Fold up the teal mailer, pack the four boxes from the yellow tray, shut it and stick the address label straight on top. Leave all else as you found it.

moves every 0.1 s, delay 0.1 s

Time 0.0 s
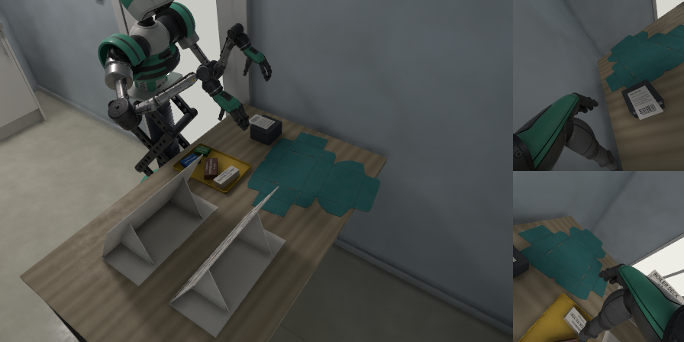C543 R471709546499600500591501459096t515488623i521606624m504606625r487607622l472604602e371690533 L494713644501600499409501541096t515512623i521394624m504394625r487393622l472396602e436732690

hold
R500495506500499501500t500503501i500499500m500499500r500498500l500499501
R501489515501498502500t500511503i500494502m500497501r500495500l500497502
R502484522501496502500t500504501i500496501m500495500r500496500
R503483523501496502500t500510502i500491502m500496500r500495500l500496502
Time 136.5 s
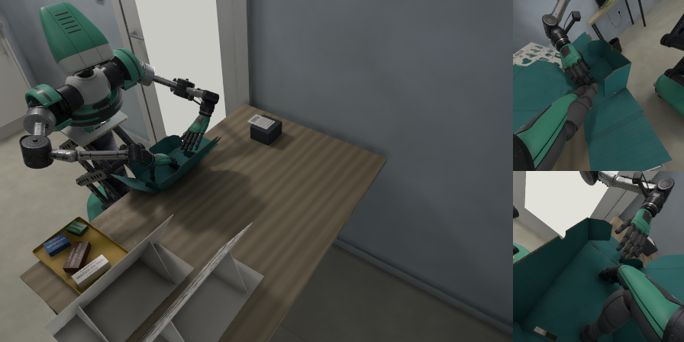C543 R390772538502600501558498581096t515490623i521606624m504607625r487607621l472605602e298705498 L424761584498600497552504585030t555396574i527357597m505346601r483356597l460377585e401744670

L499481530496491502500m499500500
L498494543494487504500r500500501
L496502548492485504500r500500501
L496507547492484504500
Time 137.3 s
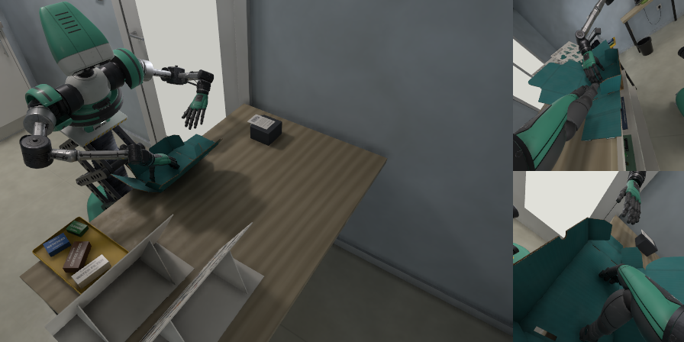C543 R390772538502600501558498581096t515490623i521606624m504607625r487607621l472605602e298705498 L421757617496597475516525595029t555396574i527357597m504346601r483355597l460377585e376749706

Rm499501501 L499505522497492501500
L501503507
hold
hold
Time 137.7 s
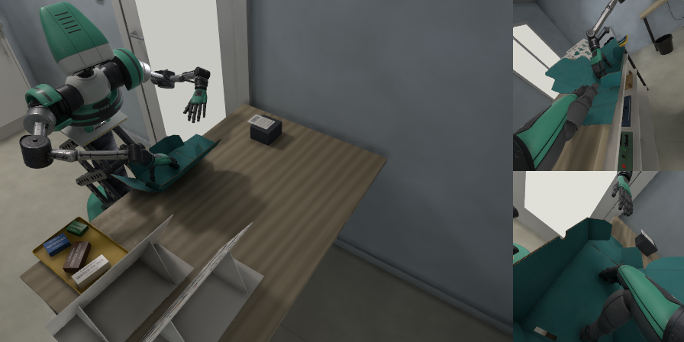C543 R390772538502600501558498581096t515490623i521606624m504607625r487607621l472605602e298705498 L420758623498596472509528595029t555396574i527357597m504346601r483355597l460377585e369752708

hold
hold
hold
hold
hold
hold
Rm498501501
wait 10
Rm498500502
hold
hold
hold
hold
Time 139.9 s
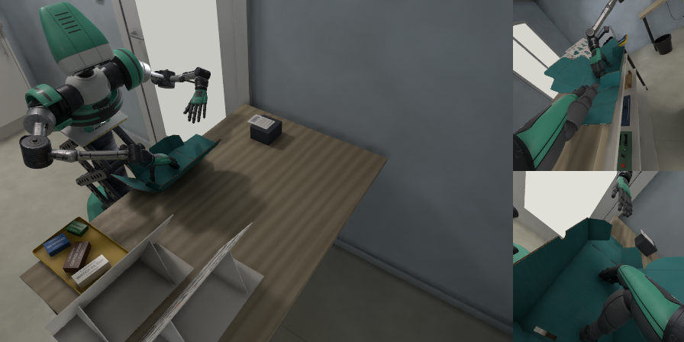C543 R390772538503600502558497581096t515490623i521606624m504606626r487607621l472605602e298705498 L420758623497596472509528596029t555396574i527357597m504346601r483355597l460377585e369752708

hold
Rm498501501
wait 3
Rm498501500
hold
L501502500
L496516508498495500500
L489534519495489500500
L483547527493486500500
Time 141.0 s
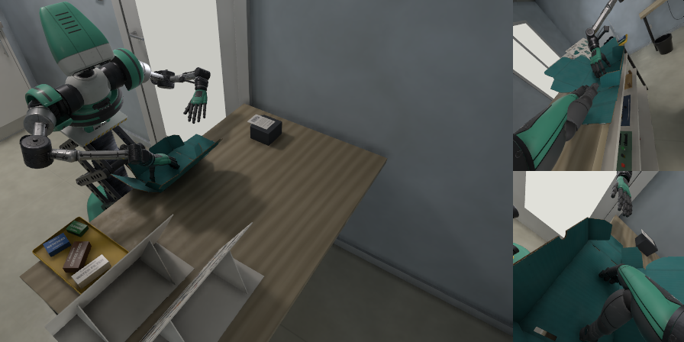C543 R390772538502600501558498582096t516490622i521606624m504606625r487607621l472605602e299705498 L419762625499595470505530595029t555396574i527357597m504346601r483355597l460377585e359757708

L482548529493486500500
L483547530494489500500
L483546530495494500500
L486541516496498500500
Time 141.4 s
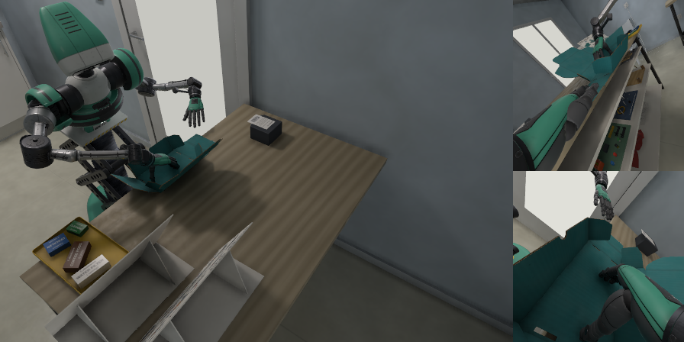C543 R390772538502600501558498581096t515490622i521606624m504607625r487607621l472605602e299705498 L412781637505592461488539591029t555396574i527357597m504346601r483355597l460377585e331763705

L492535498
L500524484499500500500
Rm498500502 L506512478500500500500
L509503476
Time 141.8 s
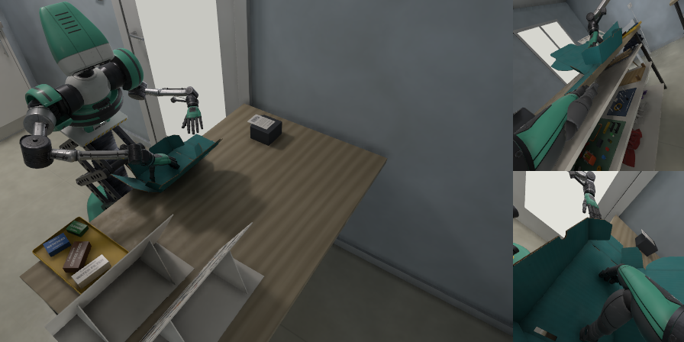C543 R390772538502600501558498581096t515490622i521606624m504607625r487607621l472605602e299705498 L409793635506590458488543590030t555396574i527357597m504346601r483355597l460377585e328766701

L511499477
L512489483500502500500
L513477490500505500500
L516471491501508500500
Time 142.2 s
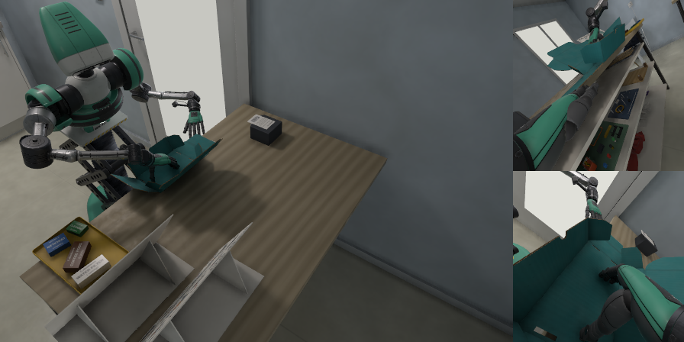C543 R390772538502600501558497581096t515490623i521606624m504606625r487607621l472605602e298705498 L413790628505591458490542590029t555396574i527357597m504346602r483355597l460377585e337767701

L520472489501509500500
L522474485501509501500
L523475483500508501500
L519475482500509500500
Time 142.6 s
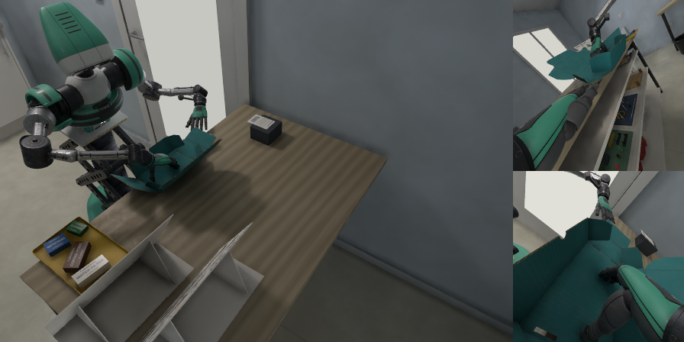C543 R390772538502600501558497582096t515490622i521606624m504606625r487607621l472605602e298705498 L421778622499591459502541591029t555396574i527358598m504346602r483355597l460377585e355765701

Rt501502500m499501501 L514474483501510500500
L507473483501510500500i500499498
L502473482501511500500i500498498
L499476480500512500500
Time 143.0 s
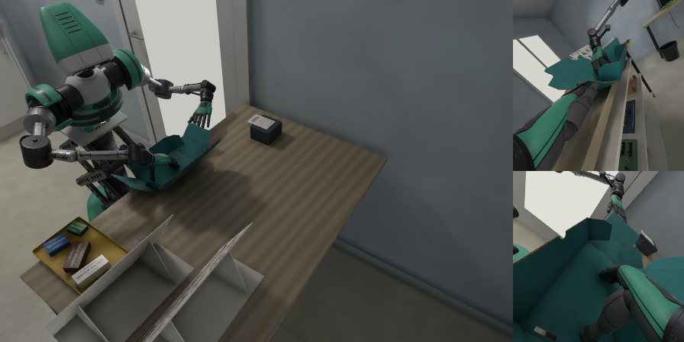C543 R390772538502600501558497581096t516490622i521606624m504607625r487607621l472605602e298705498 L424766615493592461516539591029t555396574i527357597m504347602r483355597l460377585e370761698

Rt500502501 L497478478500512500500i500499500
L495482475500511500500i500500499
L494486473501511500500i500501500m501499499
L494491471501512500500
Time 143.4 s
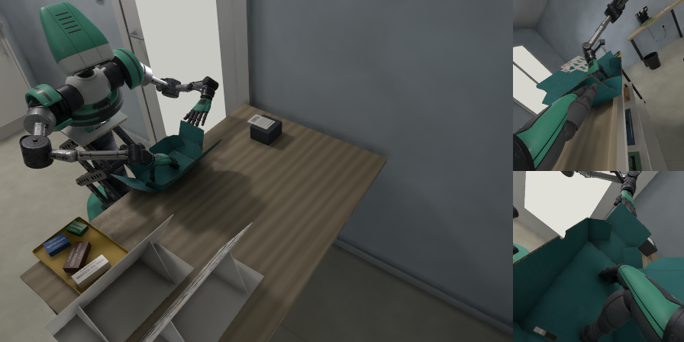C543 R390772538502600501558497581096t516490623i521606624m504606625r487607621l472605602e298705498 L421759607488592463529539588029t555396574i527357597m504347603r483355597l460377585e380757692

L493495469500512500500i500501500m501499499
L491499471500509500500i500501500
L488502474500505500500i500497496
Rm498501500 L487505476500502500500m501500500
